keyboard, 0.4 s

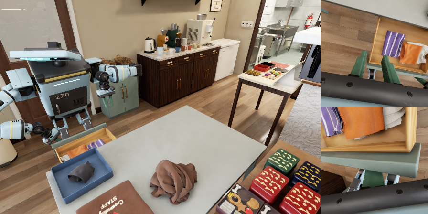R -730 914 1000, 47 85 25, -60 51 -62, 0. L -367 639 1094, 11 99 -13, -76 0 -65, 33. Base. Camera 1649, 0 51 86, 100 0 0

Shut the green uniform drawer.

R> d22 f1 s21 k5 e1 l2
